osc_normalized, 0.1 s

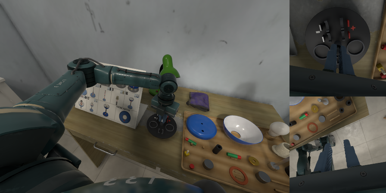R 380 -360 301, 1 0 -100, -8 -100 0, 26. L 444 124 76, 1 0 -100, -11 -99 0, 7. Base. Head 28 40. Camera 105 40 507, 68 36 -64, 47 -88 0

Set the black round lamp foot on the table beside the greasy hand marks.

[0.000, 0.000, 0.000, 0.000, 0.000, 0.000, 0.53, -0.063, -0.032, -0.038, 0.002, 0.006, -0.046, 1.00, 0.000, 0.000, 0.000, 0.000, 0.000]
